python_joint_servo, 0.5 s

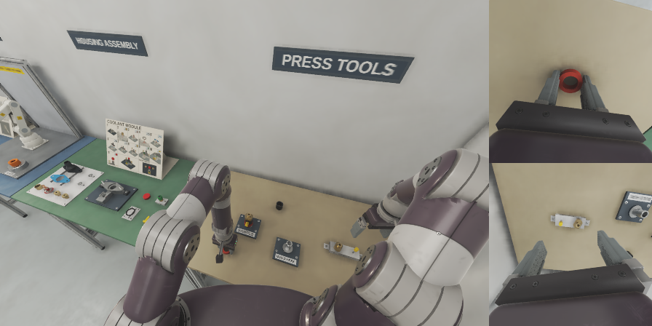R joints 43 16 24 105 0 36 -43, 323 -433 240, 0 0 -100, 0 100 0, 94. L joints -20 52 26 106 1 -3 2, 351 82 15, 0 0 -100, 30 95 0, 40. Torso joints 838. Base. Camera 24 -1 868, 72 1 -70, 1 -100 0
right.servo_j([0.750, 0.275, 0.417, 1.827, 0.000, 0.623, -0.749])
right.gripper.move(0.094)
left.servo_j([-0.350, 0.904, 0.445, 1.845, 0.010, -0.055, 0.034])
left.gripper.move(0.040)
torso.move(0.838)
base.move(0.000, 0.000, 0.000)

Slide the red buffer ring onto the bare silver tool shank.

right.servo_j([0.751, 0.275, 0.417, 1.826, 0.000, 0.623, -0.751])
left.servo_j([-0.462, 0.776, 0.384, 1.915, -0.015, 0.063, 0.170])
left.gripper.move(0.030)
